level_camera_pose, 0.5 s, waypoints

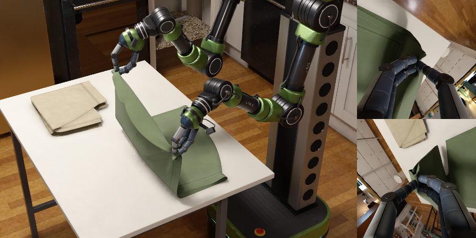R -218 1003 1815, -45 86 -26, 86 49 12, 0, tips 0 -5 146, 12 11 147, -12 10 146. L -9 1116 1482, -44 86 -27, -51 -49 -71, 0, tips 0 7 145, 12 -8 146, -12 -7 147. Base. Camera 1287, 0 56 83, 100 0 0
R445751704455586474586549512000t500500500i500500500m500500500 L498779620456586473449451429000t500500500i500500500m500500500 B500500500

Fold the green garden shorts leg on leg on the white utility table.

R449756706452583472584553511000t500529481i500476488m500477489 L500782622452583471451447431000t500472482i500521489m500523488 B501500500
